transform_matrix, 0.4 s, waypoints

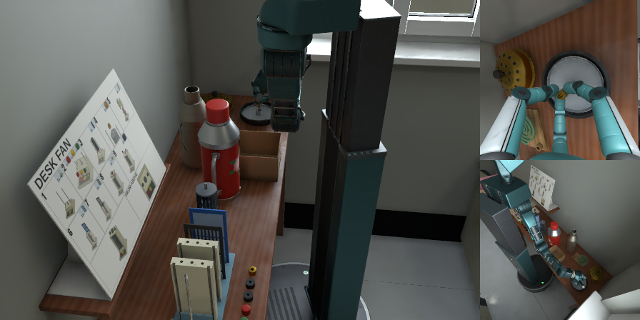R 38 -575 78, 24 -41 -88, -45 75 -48, 11, tips 0 -11 149, 13 8 151, -13 8 151. Base. Camera 353 1135 1094, -11 -79 -60, -99 16 -3
matrix: -0.859 -0.451 0.243 0.038 -0.513 0.754 -0.411 -0.575 0.002 -0.477 -0.879 0.078; gripper: 0.011; thumb: 0.000 -0.011 0.149; index: 0.013 0.008 0.151; middle: -0.013 0.008 0.151
base: 0.000 0.000 0.000

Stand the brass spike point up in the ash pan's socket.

matrix: -0.858 -0.453 0.243 0.038 -0.514 0.756 -0.406 -0.575 0.000 -0.473 -0.881 0.058; gripper: 0.000; thumb: 0.000 -0.005 0.147; index: -0.005 -0.001 0.140; middle: 0.006 -0.001 0.140
base: 0.001 0.000 0.001
